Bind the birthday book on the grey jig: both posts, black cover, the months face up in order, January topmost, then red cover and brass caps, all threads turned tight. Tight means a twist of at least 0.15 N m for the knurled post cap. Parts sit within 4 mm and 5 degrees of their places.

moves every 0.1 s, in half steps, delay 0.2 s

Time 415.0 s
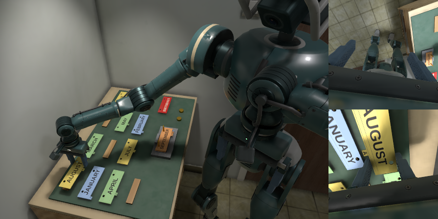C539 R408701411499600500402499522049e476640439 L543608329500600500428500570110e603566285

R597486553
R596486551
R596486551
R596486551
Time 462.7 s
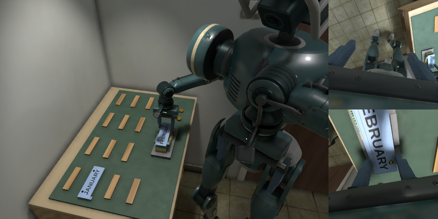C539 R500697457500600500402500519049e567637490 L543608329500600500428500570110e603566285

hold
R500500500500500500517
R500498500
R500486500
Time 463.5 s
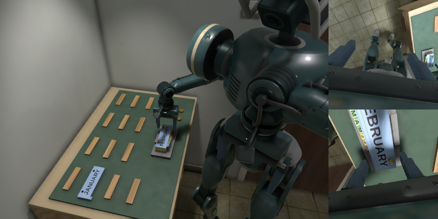C539 R499696456500600500402500519066e567637490 L543608329500600500428500570110e603566285

R415494438499500498500
R409502434
R409506432e376530473
R411510433e384518470
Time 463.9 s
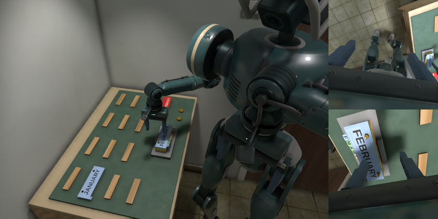C539 R485692446500600500402500519066e548648487 L543608329500600500428500570110e603566285

R412516435498500501500
R412518435
R411518433
R413520433
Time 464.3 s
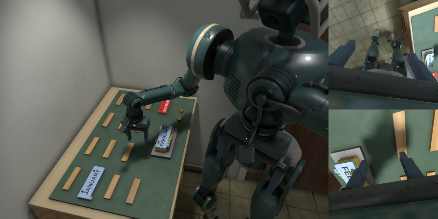C539 R466694432500600501402500519066e523654479 L543608329500600500428500570110e603566285

R414520435
R412520435
R414518435
R419518437
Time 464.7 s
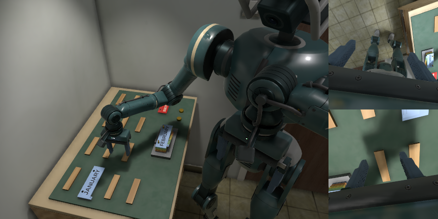C539 R447698418500600501402500520066e504655465 L543608329500600500428500570110e603566285

R430516444
R450512458
R468508475
R485504488
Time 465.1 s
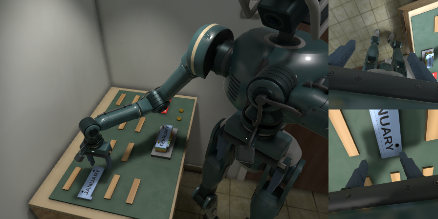C539 R429701406501600501402500520066e490652449 L543608329500600500428500570110e603566285

hold
R501500497
hold
hold
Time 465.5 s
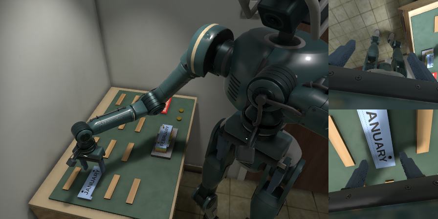C539 R424702403500600500402500520066e487650444 L543608329500600500428500570110e603566285

hold
R501518504500502500500
R503534508500504500493
R502534506
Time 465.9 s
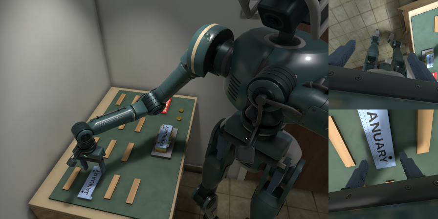C539 R425703403500600500402500520066e487650444 L543608329500600500428500570110e603566285

R501524502
hold
R500504500
hold
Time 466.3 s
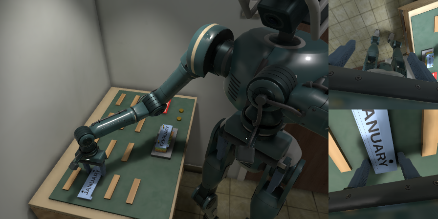C539 R425709404500600500402500522059e488651444 L543608329500600500428500570110e603566285

R500500500500500500486
hold
hold
hold
R500500500500500500493
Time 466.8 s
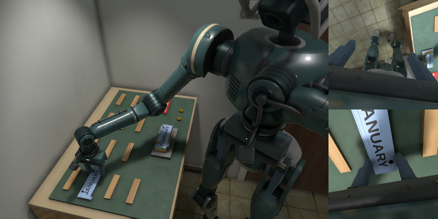C539 R425709403500600500402500522050e488651444 L543608329500600500428500570110e603566285

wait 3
R500494500
R500484500
R509470507e508506510
R524456519
R546456535
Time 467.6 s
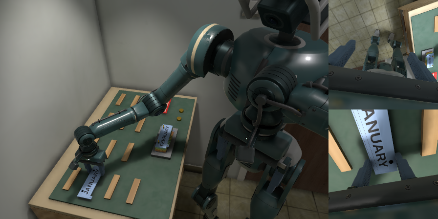C539 R425708403500600500402500522049e488651444 L543608329500600500428500570110e603566285

R566468551
R580480561
R584482564
R583482562
